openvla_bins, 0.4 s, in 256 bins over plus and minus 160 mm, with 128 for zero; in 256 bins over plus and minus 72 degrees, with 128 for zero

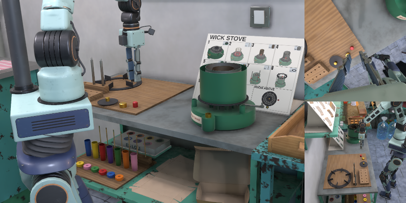R -71 -105 1601, 5 95 31, 56 23 -79, 33. Base. Camera 1408, -5 -95 -31

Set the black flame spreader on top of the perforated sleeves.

69 145 176 127 122 126 61 128 128 128
